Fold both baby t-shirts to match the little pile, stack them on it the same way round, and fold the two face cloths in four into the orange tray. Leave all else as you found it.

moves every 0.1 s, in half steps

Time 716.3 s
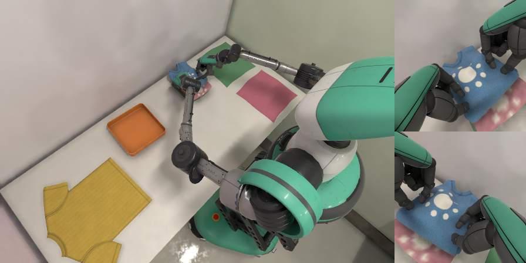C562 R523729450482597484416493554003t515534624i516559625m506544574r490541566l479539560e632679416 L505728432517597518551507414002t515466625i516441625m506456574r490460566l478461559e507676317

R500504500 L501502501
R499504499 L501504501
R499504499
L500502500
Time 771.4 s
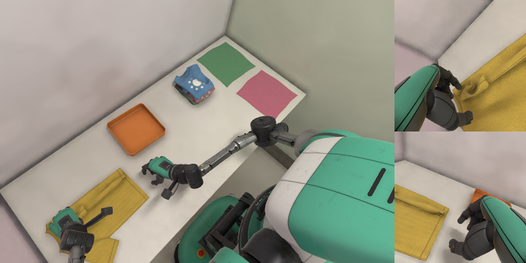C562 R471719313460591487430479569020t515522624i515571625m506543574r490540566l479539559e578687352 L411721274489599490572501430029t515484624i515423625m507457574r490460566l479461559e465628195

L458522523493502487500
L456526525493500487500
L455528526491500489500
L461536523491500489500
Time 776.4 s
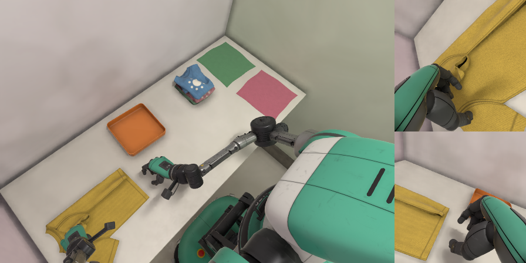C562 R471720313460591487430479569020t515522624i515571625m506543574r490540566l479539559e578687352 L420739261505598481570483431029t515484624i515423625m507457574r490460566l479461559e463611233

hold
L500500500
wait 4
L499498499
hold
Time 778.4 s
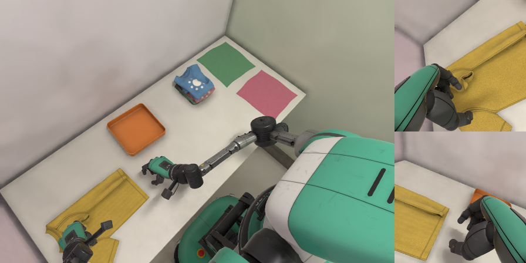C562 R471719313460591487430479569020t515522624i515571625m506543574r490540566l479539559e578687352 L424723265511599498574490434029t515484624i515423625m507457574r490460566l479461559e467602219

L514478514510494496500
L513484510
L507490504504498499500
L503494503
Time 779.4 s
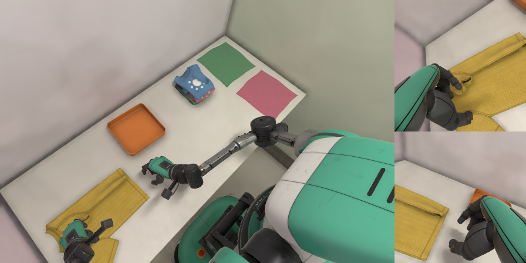C562 R471719313460591487430479569020t515522624i515571625m506543574r490540566l479539559e578687352 L426720266513599502576492436029t515484624i515423625m507457574r490460566l479461559e469600215

L484480473503498497500
L484478465503496497500
L485476461503496497500
L490478456503496497500e518510433
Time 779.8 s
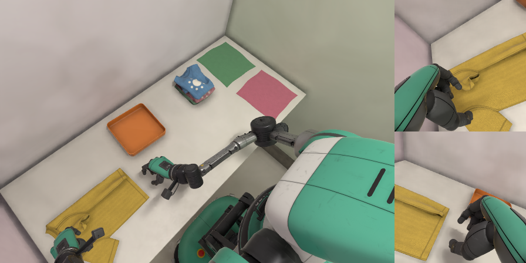C562 R471719313460591487430479569020t515522624i515571625m506543574r490540566l479539559e578687352 L423715260514599505578492438029t515484624i515423625m507457574r490460566l479461559e471600205

L492484456503496494500e519520423
L497492458503496494500e519532421
L501498462503496494500e520542422
L507508470501498493500e519552426
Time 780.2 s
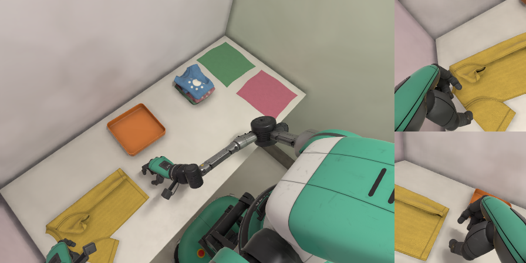C562 R471719313460591487430479568020t515522624i515571625m506543574r490540566l479539559e578687352 L422713251517598507579491440029t515484624i515423625m507457574r490460566l479461559e476606189

L511516483500500492500e515564436
L513522496499502493500e511572446
L514526511499504496500e505580458
L513526527499506499500e498580473
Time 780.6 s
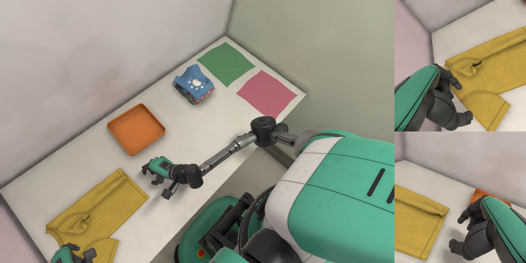C562 R471719313460591487430479569020t515522624i515571625m506543574r490540566l479539559e578687352 L424717249522597507578487439029t515484624i515423625m507457574r490460566l479461559e479620178

L512524542497508500500e491580489
L509520554496508501500e489580497
L505512561494508506500e483572512
L501504568493510510500
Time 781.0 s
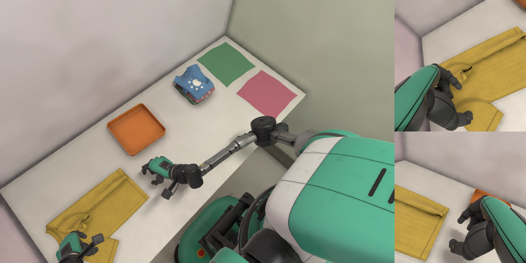C562 R471719313460591487430479569020t515522624i515571625m506543574r490540566l479539559e578687352 L426721259521598504575487435029t515484624i515423625m507457574r490460566l479461559e476636177

L501502568494508511500
L494488569496508513500e478542531
L494486564496506516500
L492480562496506516500
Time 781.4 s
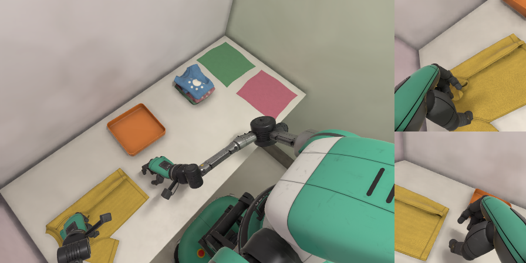C562 R471719313460591487430479569020t515522624i515571625m506543574r490540566l479539559e578687352 L424720272513599499573490432029t515484624i515423625m507457574r490460566l479461559e472646183

L496482552497506514500
L495484537497504511500
L497486525497502509500e490506518
L497492514e493500513
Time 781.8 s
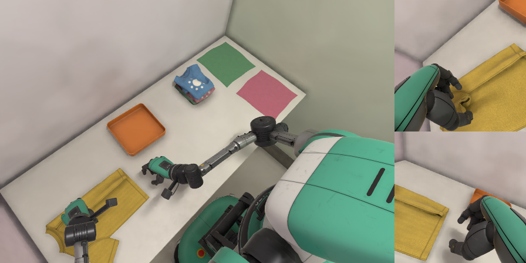C562 R471719313460591487430479569020t515522624i515571625m506543574r490540566l479539559e578687352 L423717281505600496571494430029t515484624i515423625m507457574r490460566l479461559e469650188

L500496506
hold
hold
hold
L494502497
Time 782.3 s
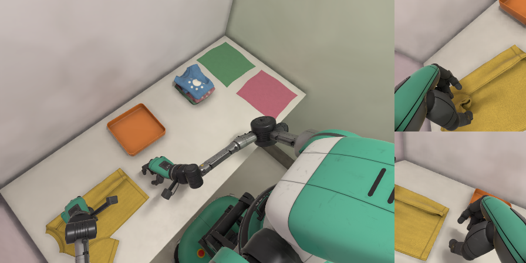C562 R471719313460591487430479569020t515522624i515571625m506543574r490540566l479539559e578687352 L423717281504600496571494430029t515484624i515423625m507457574r490460566l479461559e468650189

L489506497499500501500
L483512495497500500500
L480516495497500500500
L476518493496502501500
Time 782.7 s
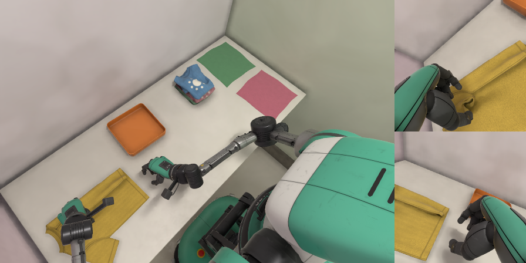C562 R471719313460591487430479569020t515522624i515571625m506543574r490540566l479539559e578687352 L419720280504600494571493430029t515484624i515423625m507457574r490460566l479461559e468651190

L476520493494502500500
L476520493494500500500
L479522493494500500500
L482524493493500501500
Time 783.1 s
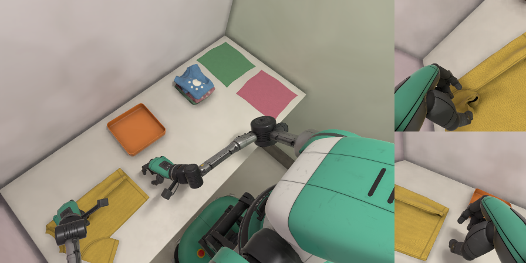C562 R471719313460591487430479569020t515522624i515571625m506543574r490540566l479539559e578687352 L414724278504599490571490430029t515484624i515423625m507457574r490460566l479461559e467653192

L483526495
L486526495496500501500
L487528493494500500500
L490532496494502500500
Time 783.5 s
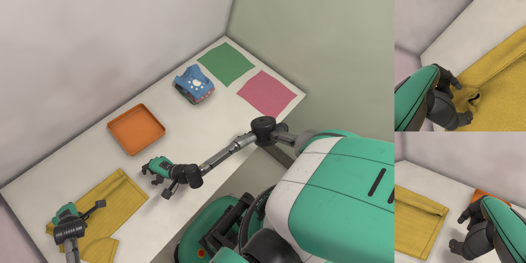C562 R471719313460591487430479569020t515522624i515571625m506543574r490540566l479539559e578687352 L411730277504599486571487431029t515484624i515423625m507457574r490460566l479461559e466655195

L490534496496502501500
L491534497496500501500
L494532497496500501500
L499524496496500501500
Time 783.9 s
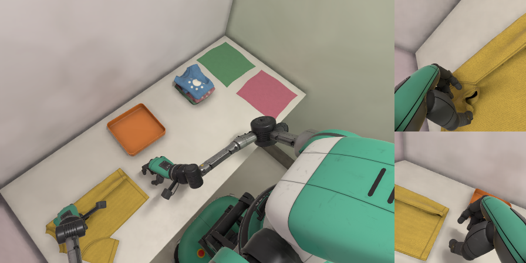C562 R471719313460591487430479569020t515522624i515571625m506543574r490540566l479539559e578687352 L410737276504598483570485430029t515484624i515423625m507457574r490460566l479461559e466659198

L504516493
L515510484
L524508476
L527506473
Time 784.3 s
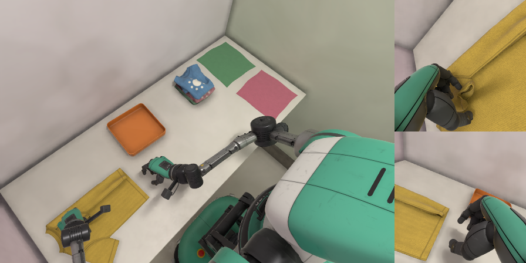C562 R471719313460591487430479569020t515522624i515571625m506543574r490540566l479539559e578687352 L413739273503598482571485431029t515484624i515423625m507457574r490460566l479461559e467658196

L524504473
L524504476499500499500
L524504476
L524502476
